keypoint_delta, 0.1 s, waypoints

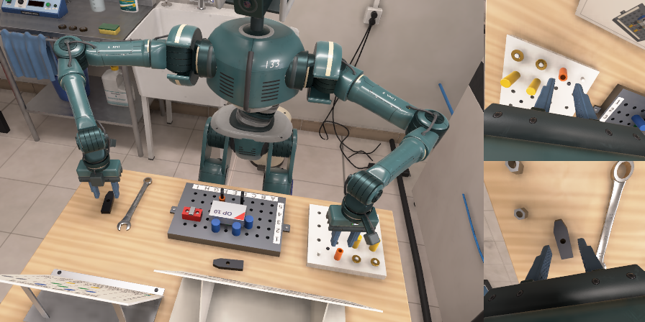R -365 849 741, 0 100 -1, 100 0 5, 47. L 300 798 558, 0 100 1, -100 0 1, 33. Base. Camera 874, 3 68 73, 100 -5 0

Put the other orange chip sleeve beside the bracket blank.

R500499500501501500501501500 L502518498502501498502500499 B500500500
